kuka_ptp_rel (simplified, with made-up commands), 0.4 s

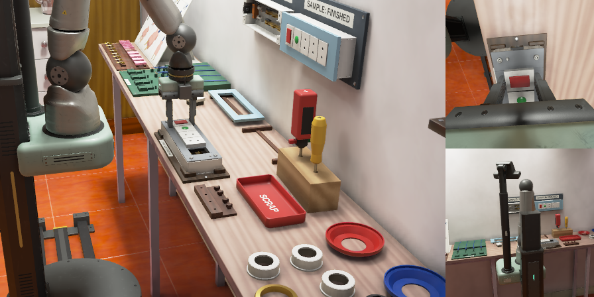R joints 32 4 7 142 -1 34 -114, 310 -125 60, 0 0 -100, 100 1 0, 49. Torso joints 412. Base. Camera -59 -1523 619, 30 86 -40, 95 -32 3

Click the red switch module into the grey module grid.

PTP_REL {A1 0.07, A2 -1.98, A3 0.01, A4 -0.44, A5 0.46, A6 2.38, A7 -0.46}
GRIP(58.7)
